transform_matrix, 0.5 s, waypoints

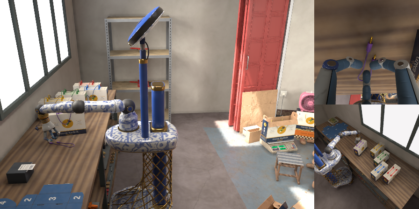R 620 -9 41, -25 4 -97, -59 -80 12, 18, tips 0 -19 132, 14 8 131, -14 8 132. Base. Camera -44 1896 1039, -5 -93 -36, -100 6 -1
matrix: 0.766 -0.593 -0.248 0.620 -0.604 -0.796 0.036 -0.009 -0.218 0.122 -0.968 0.041; gripper: 0.018; thumb: 0.000 -0.019 0.132; index: 0.014 0.008 0.131; middle: -0.014 0.008 0.132
base: 0.000 0.000 0.000

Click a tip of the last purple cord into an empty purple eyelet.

matrix: 0.772 -0.586 -0.247 0.620 -0.595 -0.802 0.041 -0.012 -0.223 0.115 -0.968 0.003; gripper: 0.020; thumb: 0.000 -0.018 0.133; index: 0.016 0.009 0.133; middle: -0.016 0.009 0.133
